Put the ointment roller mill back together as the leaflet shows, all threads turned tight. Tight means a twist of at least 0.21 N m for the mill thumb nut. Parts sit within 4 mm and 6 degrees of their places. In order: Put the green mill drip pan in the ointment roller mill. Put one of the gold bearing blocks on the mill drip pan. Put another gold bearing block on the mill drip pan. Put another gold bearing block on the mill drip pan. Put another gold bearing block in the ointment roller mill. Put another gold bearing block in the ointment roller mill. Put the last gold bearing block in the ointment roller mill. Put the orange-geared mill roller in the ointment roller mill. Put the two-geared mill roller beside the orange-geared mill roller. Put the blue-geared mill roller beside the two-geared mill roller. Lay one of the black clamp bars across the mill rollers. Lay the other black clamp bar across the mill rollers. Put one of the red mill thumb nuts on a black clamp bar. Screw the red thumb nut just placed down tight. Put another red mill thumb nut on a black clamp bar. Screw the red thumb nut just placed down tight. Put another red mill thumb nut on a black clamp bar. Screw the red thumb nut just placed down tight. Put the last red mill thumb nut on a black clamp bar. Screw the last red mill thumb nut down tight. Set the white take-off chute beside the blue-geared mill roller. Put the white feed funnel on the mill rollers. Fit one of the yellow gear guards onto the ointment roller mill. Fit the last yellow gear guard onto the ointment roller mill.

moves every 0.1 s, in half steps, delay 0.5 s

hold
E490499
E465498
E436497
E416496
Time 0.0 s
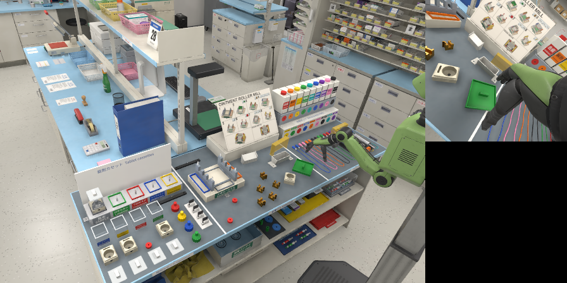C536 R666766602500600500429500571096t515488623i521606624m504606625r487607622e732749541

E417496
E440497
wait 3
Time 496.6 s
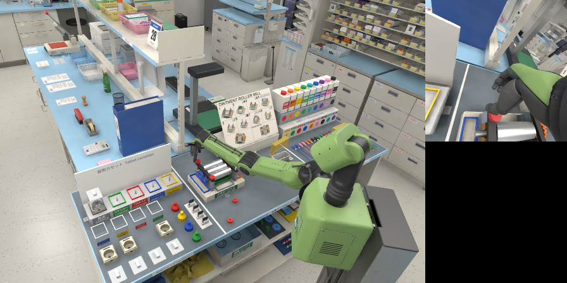C536 R491764585496600499481500598036t522521624i524572626m507572625r490540566e556713514

R475502469497496503500t498492501
R463502486497494506500t503493501
R460500503499492507500t507496501
R470500518499494507500t510501501
R484500532500496506500t510506501
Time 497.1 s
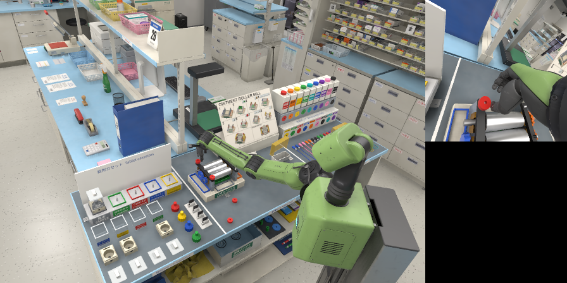C536 R498764582501600500485500599031t510526623i524572626m507572625r490540566e562720514

R505500537501500501500t507510500
R527500533501504499500t503511499
R538500516503506494500t499511499
R545500500503506492500t494508499
R538502482502506490500
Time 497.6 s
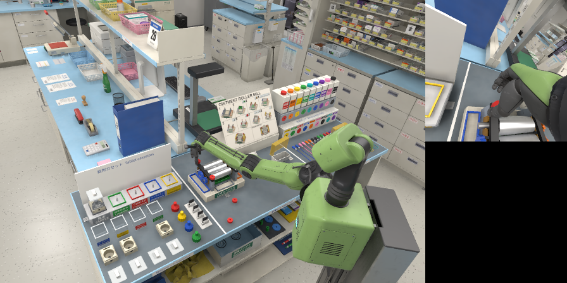C536 R490764581496600498480501598045t513512625i524572626m507572625r490540566e557717512

R521504468t489493501
R495506460499498499500t490489502
R473506464499496501500t493485502
R461504480497494506500t498484502
R455502497497492508500t505486502
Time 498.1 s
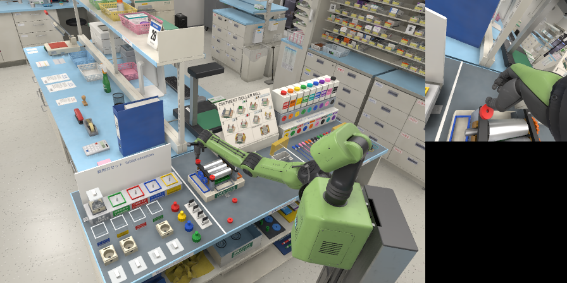C536 R497764586499600500484499599025t524532622i524572626m507572625r490540566e559716514

R465502515499492507500t511495502
R483500531500496506500t512503501
R508500537501500501500t509507501
R528500531501504499500t505509500
R541500516503506494500t500510500
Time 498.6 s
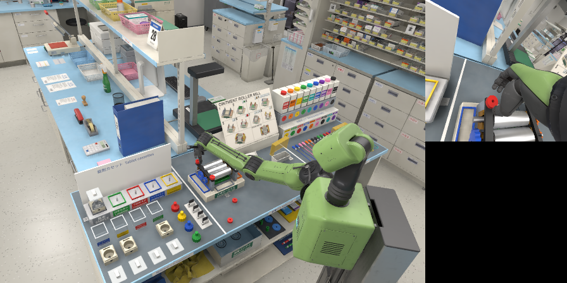C536 R493764580497600498481501598044t505513624i524572626m507572625r490540566e558719512

R544502499503508492500t494510499
R537502483502506490500t488506499
R527504471t484498500
R503506463t483489502
R478506463499494501500t485482503
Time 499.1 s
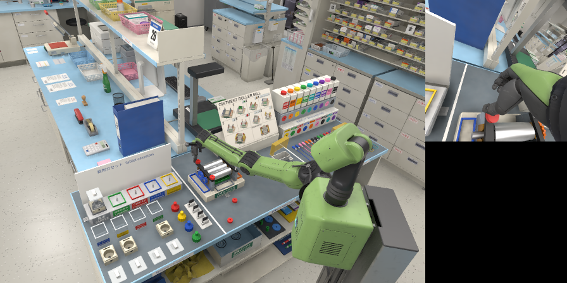C536 R493764586496600499482500598039t529519625i524572626m507572625r490540566e557714514

R458506474497492506500t491480503
R451506490496490507500t498481503
R460506508497492506500t507487503
R477502525500496506500t513498503
R504500535t514507502
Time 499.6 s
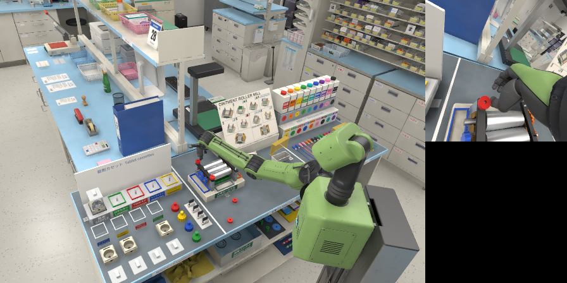C536 R498764582499600500485500599025t509532621i524572626m507572625r490540566e562720513

R528500534501504499500t512513501
R542502520503506494500t506518500
R545502503503508492500t497521499
R535502488503506492500t494519498
R527504479t488517498
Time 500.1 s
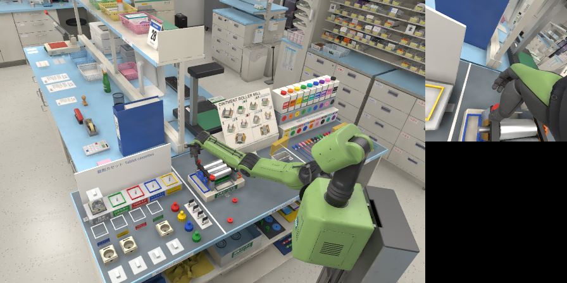C536 R490765583495600498479501598054t512504625i524572626m507572625r490540566e555714513

R510504476t485513499
R493504479497496500500t481508499
R476502493497492503500t480506499
R467502507497492506500t481505499
R473502521497492506500t480506498
